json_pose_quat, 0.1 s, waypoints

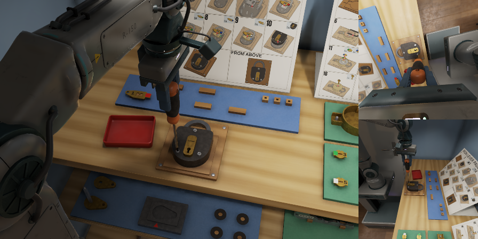R 388 -82 1069, 0 -1 -100, -99 14 0, 31. Camera -93 -257 1584, 63 21 -75, 25 -97 -6
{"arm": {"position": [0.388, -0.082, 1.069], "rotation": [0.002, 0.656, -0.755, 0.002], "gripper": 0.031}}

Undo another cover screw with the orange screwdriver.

{"arm": {"position": [0.392, -0.084, 1.069], "rotation": [0.002, 0.217, -0.976, 0.003], "gripper": 0.000}}
